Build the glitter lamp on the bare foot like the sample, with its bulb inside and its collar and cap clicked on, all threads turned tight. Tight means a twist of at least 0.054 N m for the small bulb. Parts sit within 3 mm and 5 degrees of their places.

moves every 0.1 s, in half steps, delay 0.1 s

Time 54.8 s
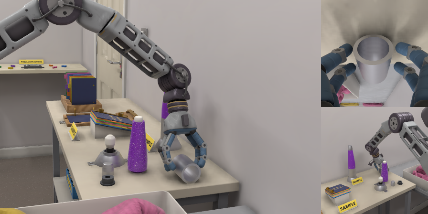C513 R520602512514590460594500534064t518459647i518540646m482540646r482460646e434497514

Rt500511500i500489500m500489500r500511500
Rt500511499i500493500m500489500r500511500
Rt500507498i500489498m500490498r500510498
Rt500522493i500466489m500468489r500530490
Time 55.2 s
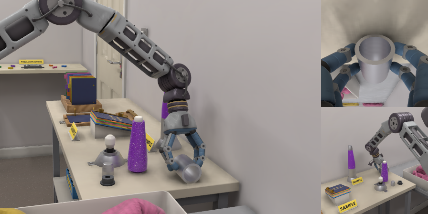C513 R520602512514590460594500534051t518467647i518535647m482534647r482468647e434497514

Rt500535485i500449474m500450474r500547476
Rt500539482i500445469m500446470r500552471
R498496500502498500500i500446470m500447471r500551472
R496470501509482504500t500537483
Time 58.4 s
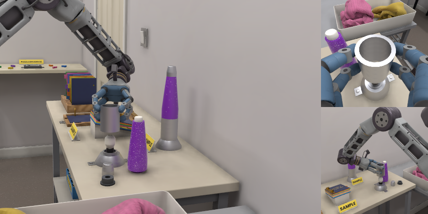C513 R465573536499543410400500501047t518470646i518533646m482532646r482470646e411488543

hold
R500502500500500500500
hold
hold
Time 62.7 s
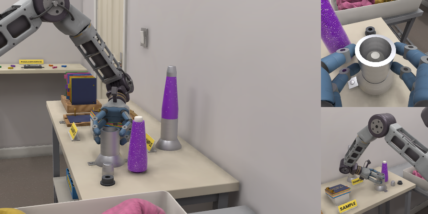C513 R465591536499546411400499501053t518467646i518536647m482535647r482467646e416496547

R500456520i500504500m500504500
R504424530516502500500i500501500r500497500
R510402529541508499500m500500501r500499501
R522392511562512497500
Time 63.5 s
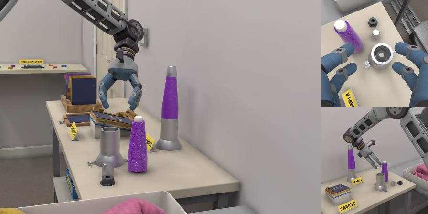C513 R471564538495583444400500508063t519461646i518540646m482539647r482461647e404473526

R566494406570512491500
R551512419557510490500
R532522448539506490500
R513524476522504495500
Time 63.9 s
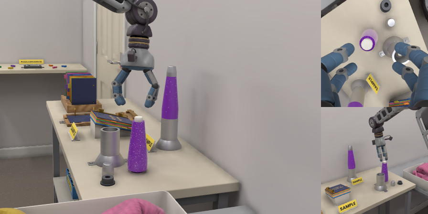C513 R484561522497599488401499516063t519461647i518540646m482539647r482461647e402466505

R507518489511502496500
R503510495506502499500
R500504498
hold
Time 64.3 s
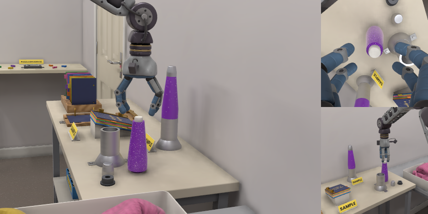C513 R486565519500600499402500518063t519461647i518540646m482539647r482461647e402466501

hold
hold
R500526500t500502500i500498501m500498500r500502500
R500552500t500506500i500494501m500494500r500506500
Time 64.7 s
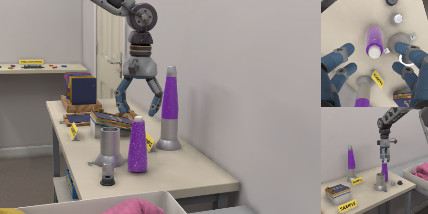C513 R486565519500600500402500518063t519461647i518540646m482539647r482461647e402466501

R500566500t500509500i500491500m500491500r500509500
R498558500t500505500i500490500m500495500r500510500
R500552500t500506500i500494500m500494500r500505500
R500544500t500502499i500499499m500498499
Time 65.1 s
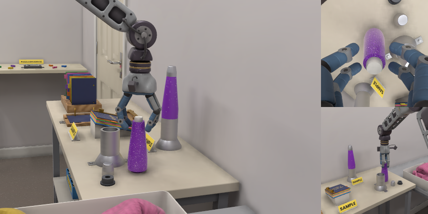C513 R486578519499600500402499518045t519469647i518530647m482532647r482470647e406468502

R500528500t500510498i500488497m500486497r500512497
Rt500502500i500498500m500498500r500502500
Rt500505499i500493499m500493499r500507498
Rt500497501i500504501m500504501r500496501
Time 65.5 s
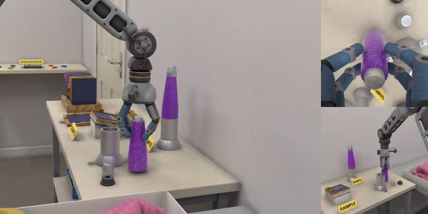C513 R486583519500600500402500518032t519476646i518523645m482523646r482477646e409470502

Rt500500501i500500501m500500501r500500501
Rt500503501i500497501m500497501r500503501
Rt500508500i500492500m500492500r500508500
Rt500506500i500495500m500495500r500505500
Rt500501500i500499500m500499500r500501500
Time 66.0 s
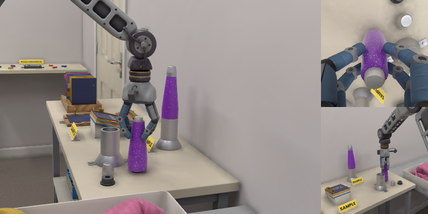C513 R486583519500600500402500518026t519479647i518521647m482521647r482479647e409470502

Rt500510496i500485494m500485494r500515494
Rt500520490i500471486m500471486r500529486
Rt500527486i500462479m500462479r500538479
R500494500m500464481
R500466500t499524489i500464481r500536481
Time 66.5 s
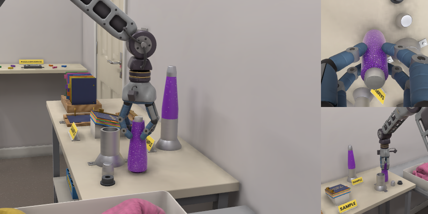C513 R486583519500600500402500518020t519482645i518519646m482518646r482481646e409470502

R497434503
R490408508
R480396514
R466394523
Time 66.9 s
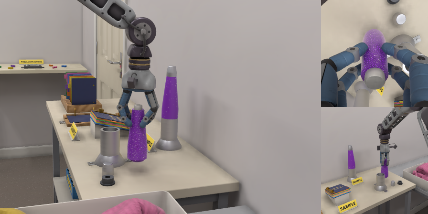C513 R486574520500600500402500518020t520482645i518519646m482518646r482481646e404467502

R454404531
R441422542
R432440548
R430470548
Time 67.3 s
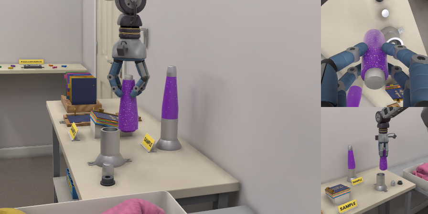C513 R478554525500600500402500518020t520482645i518519646m482518646r482481646e391460502

R440498538
R464518525
R485524511
R498520502
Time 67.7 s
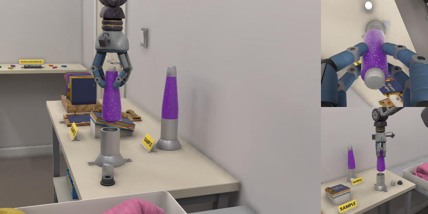C513 R465550533500600500402500518020t520482645i518519646m482518646r482481646e382457502

R500512500
hold
R500502500
hold
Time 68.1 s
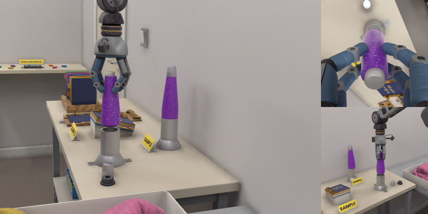C513 R464554534500600500402500518020t520482645i518519646m482518646r482481646e383458503

hold
hold
R500512500502500500500
R500524500
R498528500
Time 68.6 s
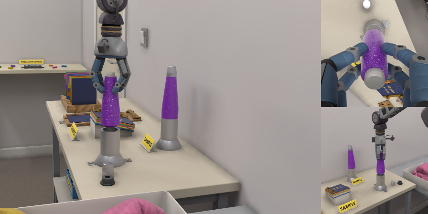C513 R464555534500600500402500518020t520482645i518519646m482518646r482481646e383458503

R498518500i501464480m501465480r501536480
R500508500
hold
hold
Rt499518493i501472487m501472487r501528487
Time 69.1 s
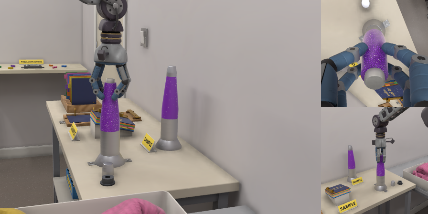C513 R464559534499600501402499518022t520481646i518519646m482519646r482481646e384458503

R500500500t499506498i500490497m500490497r500510497
Rt500499500i500500501m500501500r500499500
Ri500501500
hold
Rt500500499i500501500m500501500r500500499
Rt500498500i500502500m500503500r500498500
R500480500t499493500i500507500m500508500r500493500
R500446500t499491501i500508500m500509500r500492501
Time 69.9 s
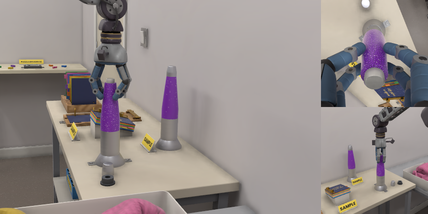C513 R464559534499600501402499518027t520479646i518522646m482522646r482478646e384458503

R502414492t499494500i500505500m500505500
R502402480t499498500r500498500
R502424462
R504466446r500501500
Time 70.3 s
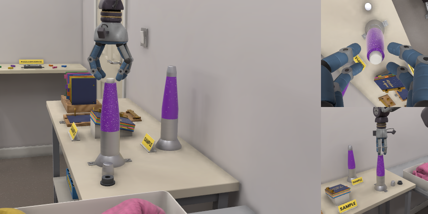C513 R464542531500600501402500518041t519471646i518528646m482528646r482471646e380456501

R506522436
R505568431
R503602439
R503616451
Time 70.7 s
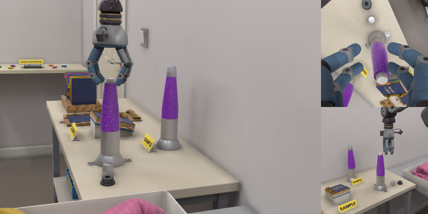C513 R465545520499600501402499518041t518472646i518528646m482528646r482472647e379456497

R502622466
R502624474
R500624482
R501626486498500498500
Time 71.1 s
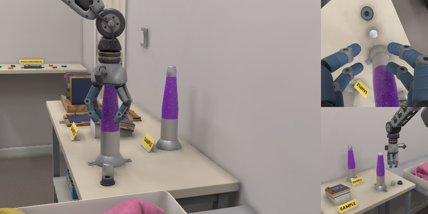C513 R466573512499600501402499518041t518472646i518528646m482528646r482472647e388459497

R500612492
R499588496
R498558498
R500536500
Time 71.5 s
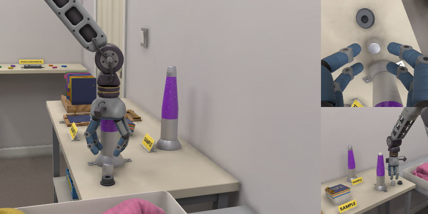C513 R466592510500600500402500518041t518472646i518528646m482528646r482472647e400464498

R500516500
R500508500
hold
hold
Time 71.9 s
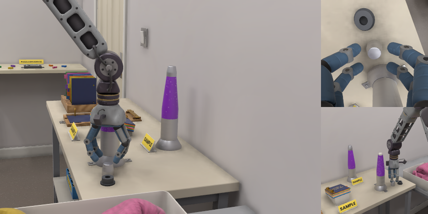C513 R466597510500600500402500518041t518472646i518528646m482528646r482472647e403466499

hold
R500518500t500501500i500498500m500498500r500502500
R500534500t500504500i500496500m500495500r500505500
R500542500i500496500
R500534500t500504500i500496500m500496500r500505500
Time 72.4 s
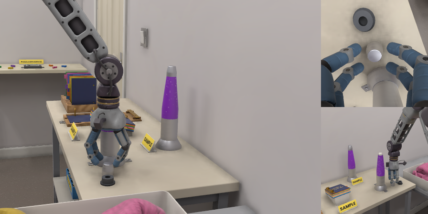C513 R466601510500600500402500518037t518473646i518527646m482527646r482474647e405467499

R500522500t500504500i500496500m500496500
Rt500501500i500497499m500496499r500504499
Rt500510497i500484495m500484495r500516495
Rt500501500i500499500m500500501r500500501
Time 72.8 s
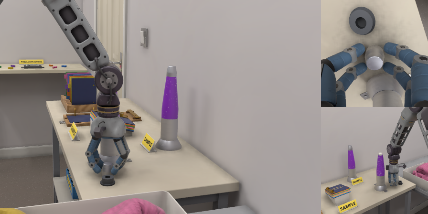C513 R466606510500600500402500518028t518478646i518522646m482521646r482479646e409469500

Rt500504499i500494499m500494499r500506498
Rt500498502i500504503m500503502r500497502
Rt500501501i500499501m500498501r500502501
Rt500502502i500498502m500498502r500501502
Rt500504501m500497501r500503501
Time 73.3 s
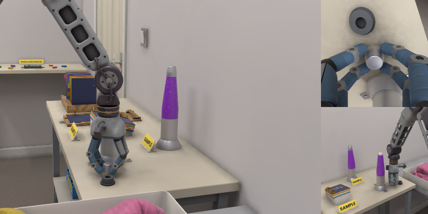C513 R466606510500600500402500518019t518482646i518517646m482516646r482485646e409469500

Rt500505500i500497500r500502500
Rt500503498i500495497m500494497r500506497
Rt500508496i500487494m500486494r500513494
R500494500t500510495i500483492m500482491r500518492
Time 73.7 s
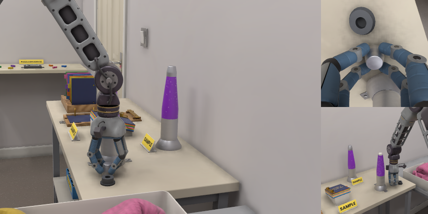C513 R466605510500600500402500518013t518486647i518514647m482514647r482487647e409469500

R500460500t500512494i500481491m500482491r500519491
R500420502t500513494
R501390504i500481491r500518491
R500380508m500487494
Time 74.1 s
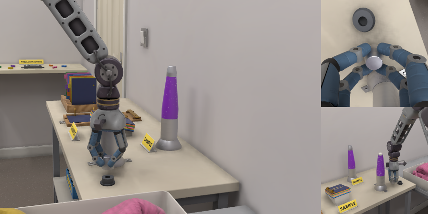C513 R466598510500600500402500518008t519488645i518512645m482507644r482490645e403466499

R500376510t499511495r500518491
R499376514
R500378518
R499378522
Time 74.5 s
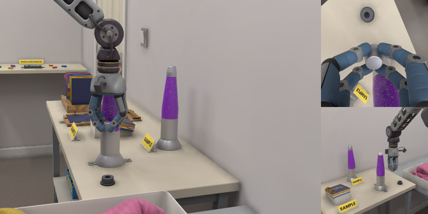C513 R466573512501600500402500518008t519488645i518512645m482507644r482490645e389459497

R498378526
R499380533
R499384541
R498388547
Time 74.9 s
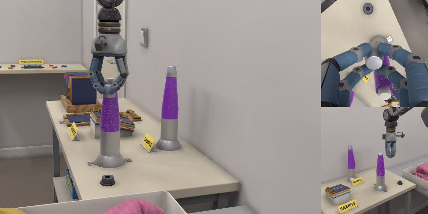C513 R465551516501600500402501518008t519488645i518512645m482507644r482490645e379456497

R496404554
R495428560
R496482556
R497530542
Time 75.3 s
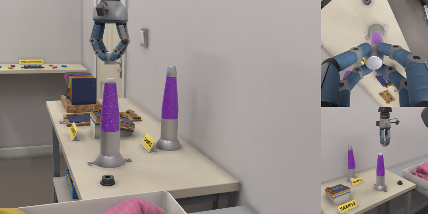C513 R465530526501600500402501518008t519488645i518512645m482507644r482490645e376455499

R499554522i501480490m501488494r501518491
R500548508
R502534500
R500520500
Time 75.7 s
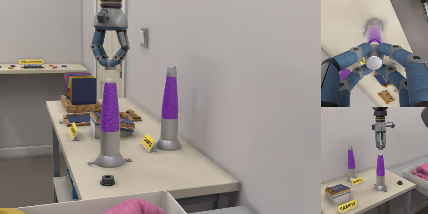C513 R464536534500600500402500518008t519488645i518512645m482507644r482490645e378456501

R500508500i501480490m501488495r501518491
R500504500
hold
Rm500485492
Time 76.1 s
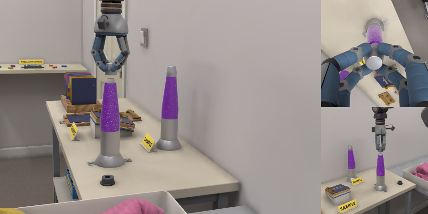C513 R464538534500600500402500518008t519488645i518512645m482507644r482491645e379456501

hold
hold
R498510502502500502500
R497520503503500503500
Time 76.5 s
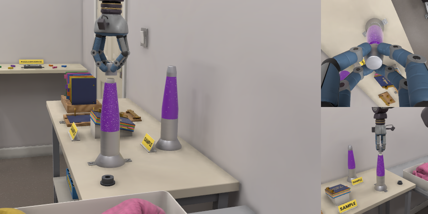C513 R464538534500600500402500518008t520488645i518512645m482506644r482492645e379456501

R500522502
R500516500502500500500
R500514500
R500514500
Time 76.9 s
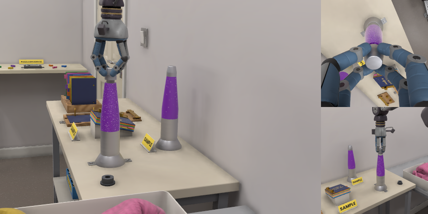C513 R464542534499600502402499518008t520488645i518512645m482506644r482492645e380456501

R500510500
hold
hold
R500512500
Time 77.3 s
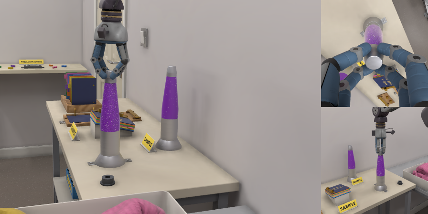C513 R464544534499600502402498518008t520488645i518512645m482506644r482492644e380457501

R500520502
R500524502
R500528500
R500528500
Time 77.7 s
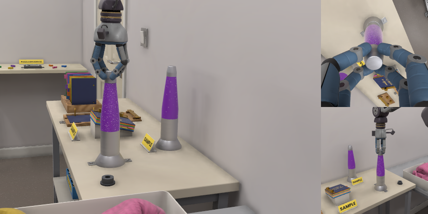C513 R464544535499600502402499518008t520488644i518512645m482505643r482492644e380457501

hold
R500516500
R500508500
R500506500
hold
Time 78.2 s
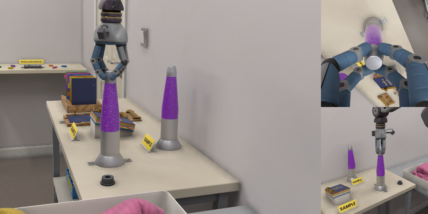C513 R464544534499600502402498518008t520488644i518512645m482505643r482493644e380457501

hold
R500500500
R500496500
hold
R500494500
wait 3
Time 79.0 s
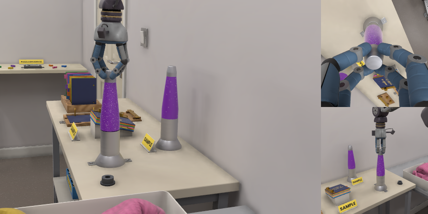C513 R464544534499600502402498518008t520488644i518512645m482506643r482493644e380457501

R500502500
R500504500
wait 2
R500502500t499505498i500490496m500493497r500508497
Rt500499500i500499500m500499500r500501500
Ri500501500m500501500r500499500
hold
R500500500t500499500i500501500m500501500r500499500
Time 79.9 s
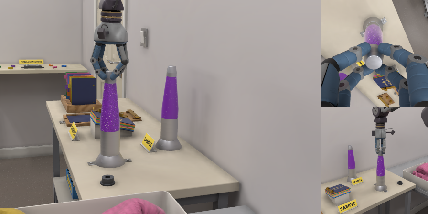C513 R464544534499600502402499518011t520487645i518514645m482507644r482491644e380457501

R500494502i500501500m500502500r500499500
R500476502t499494500i500505500m500506500r500494500
R498454500t498488501i500511501m500517502r500485502
R487440493t498485501i500514501m500519502r500482502
R472436488t499487501i500513501m500518502r500483502
